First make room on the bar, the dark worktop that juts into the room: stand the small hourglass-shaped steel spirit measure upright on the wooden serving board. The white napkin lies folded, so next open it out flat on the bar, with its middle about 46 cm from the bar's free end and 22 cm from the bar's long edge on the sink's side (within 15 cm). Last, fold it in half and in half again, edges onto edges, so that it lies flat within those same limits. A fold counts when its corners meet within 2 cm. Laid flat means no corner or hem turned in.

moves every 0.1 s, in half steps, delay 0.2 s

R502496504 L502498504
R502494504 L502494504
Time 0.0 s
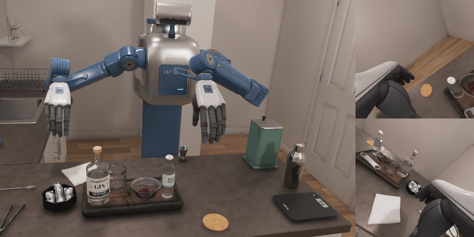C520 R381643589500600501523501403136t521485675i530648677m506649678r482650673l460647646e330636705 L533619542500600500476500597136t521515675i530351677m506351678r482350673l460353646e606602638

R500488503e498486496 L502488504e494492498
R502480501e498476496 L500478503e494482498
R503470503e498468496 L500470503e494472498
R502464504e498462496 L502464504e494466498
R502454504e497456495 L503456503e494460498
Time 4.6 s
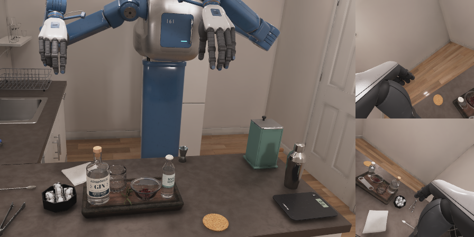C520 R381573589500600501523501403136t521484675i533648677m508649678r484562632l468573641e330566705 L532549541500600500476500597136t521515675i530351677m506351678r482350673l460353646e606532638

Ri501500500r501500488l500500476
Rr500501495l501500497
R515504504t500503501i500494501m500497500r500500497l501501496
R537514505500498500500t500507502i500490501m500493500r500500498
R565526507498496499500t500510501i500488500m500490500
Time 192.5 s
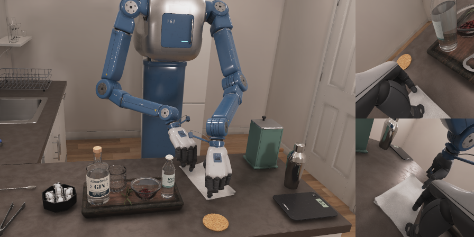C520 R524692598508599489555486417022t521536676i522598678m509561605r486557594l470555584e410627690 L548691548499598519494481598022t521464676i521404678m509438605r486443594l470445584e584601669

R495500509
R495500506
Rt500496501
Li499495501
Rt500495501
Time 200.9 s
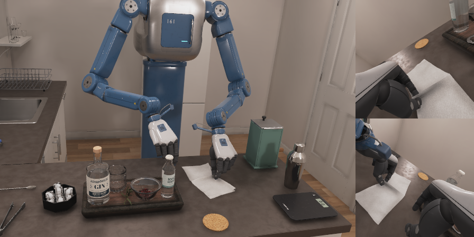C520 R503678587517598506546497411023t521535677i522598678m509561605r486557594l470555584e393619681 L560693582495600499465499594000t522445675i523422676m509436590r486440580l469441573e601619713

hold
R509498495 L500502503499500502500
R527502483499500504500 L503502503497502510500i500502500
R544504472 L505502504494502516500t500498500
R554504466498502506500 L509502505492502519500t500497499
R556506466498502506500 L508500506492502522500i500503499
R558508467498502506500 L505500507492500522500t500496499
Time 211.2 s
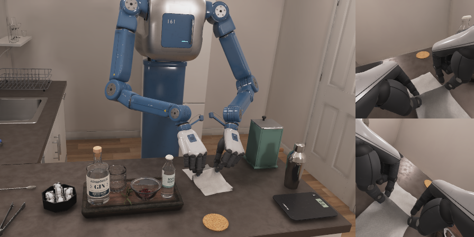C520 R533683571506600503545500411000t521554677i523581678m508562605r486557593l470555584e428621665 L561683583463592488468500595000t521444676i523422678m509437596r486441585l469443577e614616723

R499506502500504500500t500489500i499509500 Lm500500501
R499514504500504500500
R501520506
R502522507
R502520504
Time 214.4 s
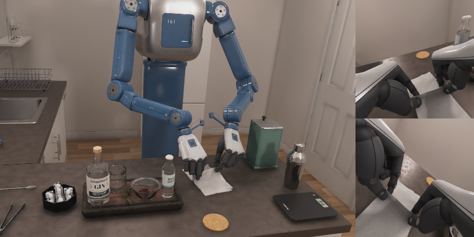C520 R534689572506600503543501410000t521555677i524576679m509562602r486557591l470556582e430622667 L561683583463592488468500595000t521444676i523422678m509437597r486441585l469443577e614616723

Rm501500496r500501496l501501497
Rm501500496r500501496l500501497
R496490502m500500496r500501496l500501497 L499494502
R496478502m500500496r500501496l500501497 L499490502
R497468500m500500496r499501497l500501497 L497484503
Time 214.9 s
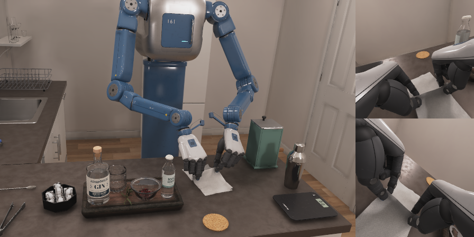C520 R534689572506600503543501410000t521555677i523575679m509562596r486558585l470558577e430622667 L561683583463592488468500595000t521444676i523422678m509437597r486441585l469443577e614616723

R497464500m500501496r499501497 L496482502
R497458500r499502498e491490480 L499474502
R496450502m500502498e486486470 L499460502
R497442500r500502499e489486473 L499448502
R499440502e497488479 L496440502
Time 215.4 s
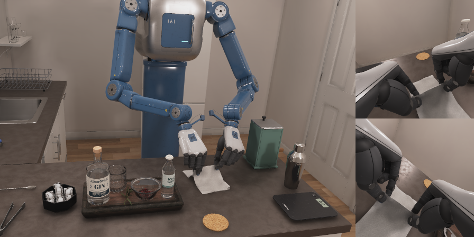C520 R534681572506600503543500410000t521555677i523575679m509563590r486559580l469559573e428621666 L561679583463592488468500595000t521444676i523422678m509437597r486441585l469443577e615615724

R499438502e501490480 L496438502t500496499m500500499
R497440503e501490480 L499438502i501505499r500500499
R499440502 L499442502t500495498i501506498m500500497r500499498l500499499
R499442502 L497442500t500494498i501507498m500500497r500499497l500499498
R497454500 L496454502t501492498i501507498m500500496r500499497l501499497
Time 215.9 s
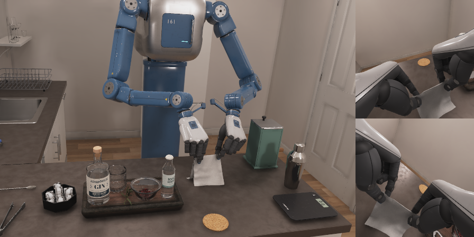C520 R533666572506600503543500410000t521555677i523575679m509564589r486561579l469559572e426619661 L561664583463592487468500595000t521444676i523422678m509437596r486441585l469443577e619613723

R497476500 L499474502m500499496r500499497l501499497
Lr499499497
Lt500493498m500499498l500499498
Lt500495499i501505499m500501500r499500500l501500500
Lt500496499i501504499m500501503r500501502l501501502
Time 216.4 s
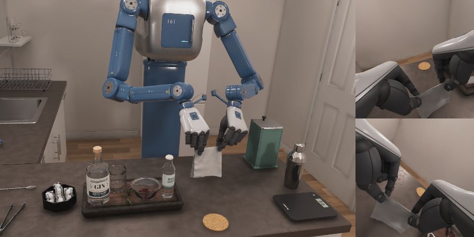C520 R533657572506600503543500410000t521555677i523575679m509564589r486561579l469559572e426617659 L561655583463592488468500595000t521444677i523423678m509436591r486440581l469441574e621611721

L496498502m500501504r500501504l501502503
Lt500495498i500505498m500501504l501501503
Lr500501502
Lm500500502r500501502l501500502
Li501505499
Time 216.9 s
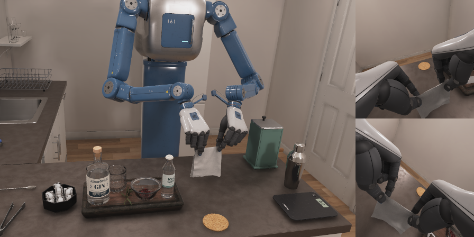C520 R534657572506600503543501410000t521555677i523575679m509564589r486561579l469559572e426617659 L561655583463592488468500595000t521444677i523423679m509437594r486441584l469443576e621611721

hold
hold
hold
hold
hold
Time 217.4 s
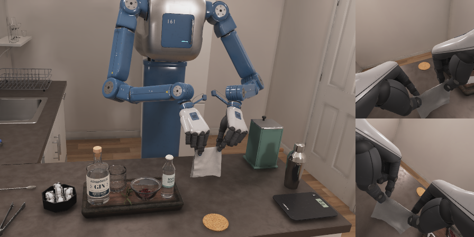C520 R534657572506600503543501410000t521555677i523575679m509564589r486561579l469559572e426617659 L561655583463592488468500595000t521444677i523423679m509437596r486441586l470443578e621611721

hold
hold
hold
hold
R504496485 L503496484
R511496468 L510496466
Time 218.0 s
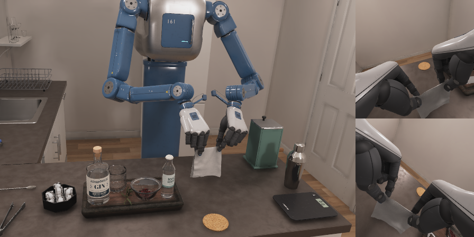C520 R534657572506600503543501410000t521555677i523575679m509564589r486561579l469559572e426617659 L561655583463592488468500595000t521444677i523423679m509437596r486441586l470443578e621611721

R516496459 L514498457
R516496459e514474457 L515500460
R512498466e502468450 L515500466
R507502472e502476463 L510502475t501494499i501505498
R503510487e508490484 L504508485r500500499l500500499
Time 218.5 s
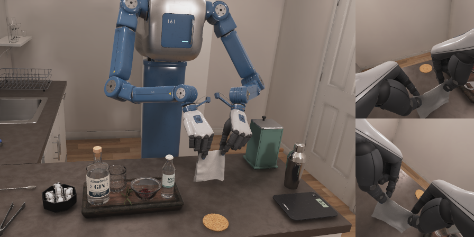C520 R537657562505600504543501410000t521555677i523575679m509564589r486561579l469559572e430614652 L564655573463592488468499595000t521444677i523423679m509437596r486441586l470443578e620610714

R498512499 L498512499
R494512516 L492514516
R489512530 L486512530l501500500
R484512539 L484512539r500500501
R480514543 L483512543l501500501
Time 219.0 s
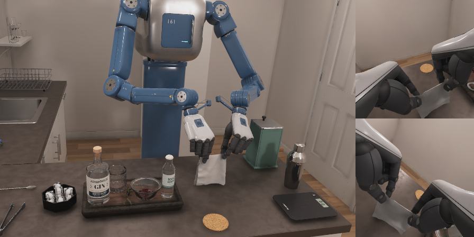C520 R537661562506600504543501410000t521555677i523575679m509564589r486561579l469559572e429613650 L564659573463592488468499595000t521443677i523422679m509437596r486442585l469443577e619611714

R479516545 L480516546e500508528
R479518547498500499500 L479518547498500499500e500508531
R481520549494500498500 L479522547494500498500e495512540
R478526552493500496500 L478526552493500496500
R478530552487500494500 L478530555487500494500r500500499
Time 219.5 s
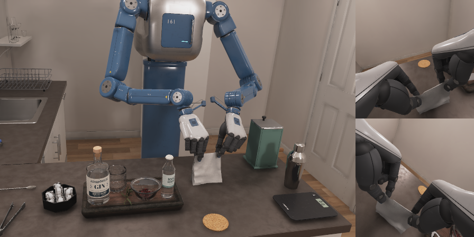C520 R533665573507600502543499410000t521555677i523575679m509564589r486561579l469559572e423616657 L560663583464592486468501595000t521443677i523422679m509437596r486441586l469443578e619613722

R478534552481500492500 L477532553481500492500l501500499
R478538552478500492500 L477536553478500492500
R478538552476500491500e462518575 L478536552475500492500t501494498i501507498m500500499r500499499
R478538549475500490500 L479540550474500491500t501493498i501508498m500500498r500499498l500499499
R478538549473500488500 L479540547472500490500m500500496r500499497l500499498
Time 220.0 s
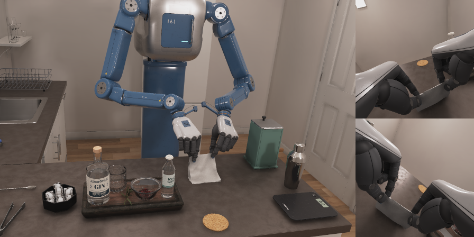C520 R528674585513598486542482411000t521555677i523575679m509564589r486561579l469559572e412623675 L555672596469591472468518593000t521443677i523422679m509437596r486441585l470443577e614618741

R481538549470500489500 L479538547470498489500t501492497i501509497m500500496r499499497l500499497
R481538549470502489500 L479536547470498489500t501491497i501509497m500499496r499499497l500499497
R482534547472502490500 L480534546472498490500m500499497r499499497
R483532543475500490500e521512610 L483532543475498490500r500499498l500499498
R485528537478500492500e530508605 L484528539479498491500
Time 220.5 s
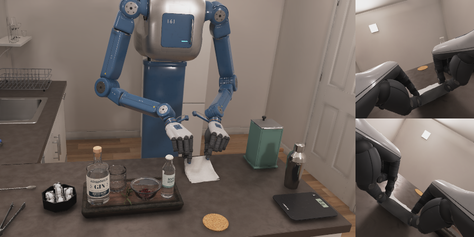C520 R524683596522590463539457419000t521555677i523575679m509565589r486561579l469559572e405627701 L551681608478584450472543586000t521444677i523423679m509437591r485440581l469441574e593625766

R486526533482500493500e542506600 L486526533482498493500m500500499r500499499
R492516522 L493516521
R495508509496502499500 L498506509
hold
Lt501493498i501507498m500500501l501500501
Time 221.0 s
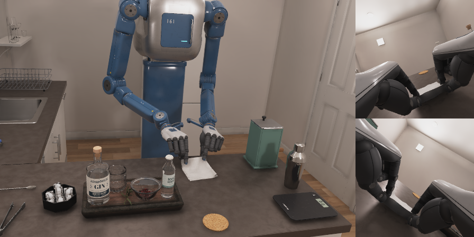C520 R521688604528582450536443426000t521555677i523575679m509564589r486561579l469559572e412629727 L548687615483577438474557578000t521444677i523423679m509436589r486439580l468441572e559626781

Lt501495499i501505499m500501503r500501502l501501502
L497498503498500499500m500501505r500502504l501502504
Li501505498m500500503r500501502l501501502
Rt501508498i502492498m500499502r500500501l500500501 Lt500496499i500503499m500500503r500501503l501501502
Rt501499499i500502499m500498507r500498506l500500504 Lt500503499i499496499m500500503r500503504l501502504
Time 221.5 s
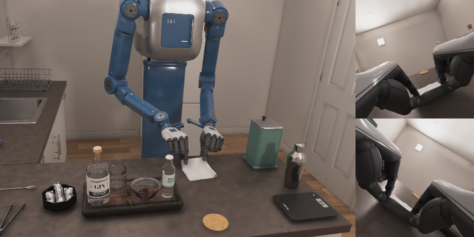C520 R521688603527582450536443426000t521555677i523575679m509564589r486561579l469559572e413629728 L548687615483577438474557578000t521444677i523423679m509437593r486441583l469442575e558626781

Rt500490499i498512499m500499511r500497511l501497510 L502498501t500511500i498488500m500504507r500504506l501503505
R502498501t500488499i497519500m499499514r500498507l501497509 Lt501513500i499487500m500502507r500501508l501501507
Ri498514500m500499508 Li499490500m500502506
Ri499505500m500499505r500500503l501499503 Lr500499505l500499504
Lt500501500m499499503r500500502l500500502
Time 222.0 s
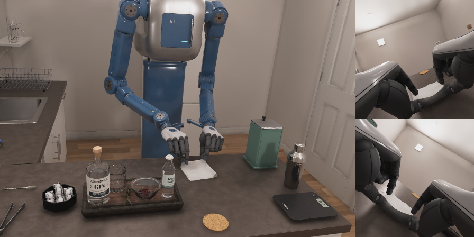C520 R521688603527582450536443426009t521545676i522589678m509562603r486558589l470556582e413629728 L548687615483577438474557578008t521455677i522412678m509439601r486444591l470445582e558626781

hold
R499498502r500500503l500500501
hold
R497498503 L499498504
R496496507 L496496507
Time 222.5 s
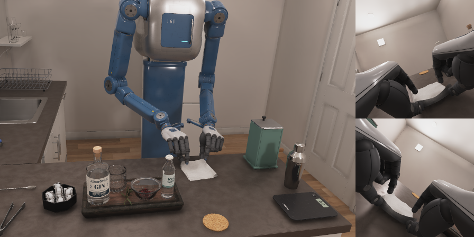C520 R521688603527582450536443426012t522542676i521590678m509562605r486558593l470555585e413629728 L548687615483577438474557578012t522457677i522409678m509439605r486443594l469444585e558626781

R497496510 L497496510
R495496512 L495496512
R497496510 L495498512
R497496510 L497498510
R496498507 L498498506
